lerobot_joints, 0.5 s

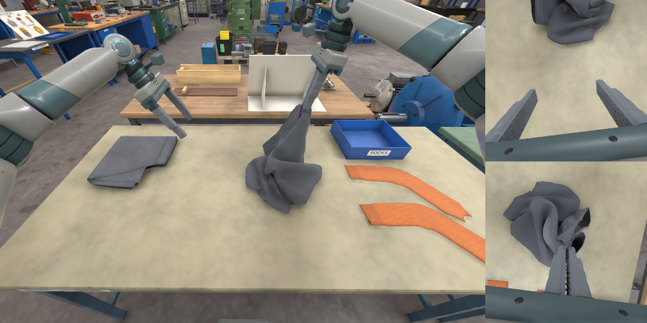R joints 104 32 -85 70 105 -98 -49, 718 -210 277, 0 18 -98, 100 0 0, 3. L joints 86 40 -69 78 107 -88 -51, 703 195 211, -1 -51 -86, -100 1 0, 102. Torso joints 638. Base. Head 0 43. Camera 141 0 568, 73 0 -69, 0 -100 0
{"right_j1.pos": 103.6, "right_j2.pos": 31.8, "right_j3.pos": -85.4, "right_j4.pos": 70.0, "right_j5.pos": 104.9, "right_j6.pos": -98.0, "right_j7.pos": -48.8, "right_grip.pos": 2, "left_j1.pos": 86.0, "left_j2.pos": 39.9, "left_j3.pos": -68.8, "left_j4.pos": 77.6, "left_j5.pos": 107.3, "left_j6.pos": -88.4, "left_j7.pos": -51.0, "left_grip.pos": 79, "t1.pos": 637.7, "forward.pos": 0.0, "left.pos": 0.0, "turn_left.pos": 0.0, "pan.pos": -0.1, "tilt.pos": 43.0}

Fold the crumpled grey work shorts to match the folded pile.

{"right_j1.pos": 110.3, "right_j2.pos": 31.6, "right_j3.pos": -81.3, "right_j4.pos": 70.2, "right_j5.pos": 112.0, "right_j6.pos": -102.8, "right_j7.pos": -44.0, "right_grip.pos": 0, "left_j1.pos": 84.8, "left_j2.pos": 43.6, "left_j3.pos": -65.5, "left_j4.pos": 80.8, "left_j5.pos": 111.7, "left_j6.pos": -87.5, "left_j7.pos": -50.9, "left_grip.pos": 79, "t1.pos": 638.6, "forward.pos": 0.0, "left.pos": -0.1, "turn_left.pos": 0.0, "pan.pos": -0.1, "tilt.pos": 43.0}
